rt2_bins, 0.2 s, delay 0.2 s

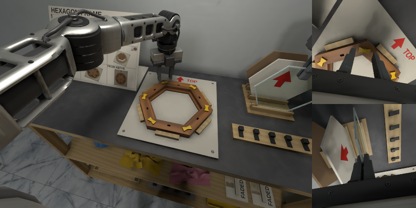R 565 -318 183, 0 0 -100, -100 0 0, 3. L 601 104 67, -1 0 -100, 50 -87 -1, 38. Base. Camera 117 19 446, 65 16 -75, 25 -97 0

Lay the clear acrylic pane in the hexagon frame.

0 127 130 134 127 124 128 255 109 141 150 128 128 128 167 128 128 128
